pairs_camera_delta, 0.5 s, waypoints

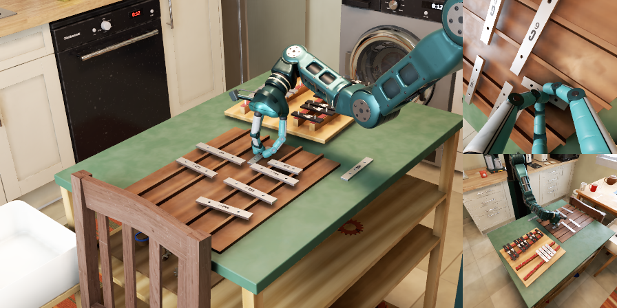R 70 -10 1608, -20 96 21, 62 -4 78, 11, tips 0 9 144, 13 8 152, -15 8 152. Base. Camera 802, -5 -87 -48

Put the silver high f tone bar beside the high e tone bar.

position x=-1 y=-25 z=-6 rotation rx=+0.0 ry=+1.1 rz=+0.6 grip=-3 thumb thumb_x=+0 thumb_y=+1 thumb_z=-1 index index_x=-25 index_y=-15 index_z=-18 middle middle_x=+24 middle_y=-14 middle_z=-17 | base forward=+0 left=+0 turn_left=+0.0
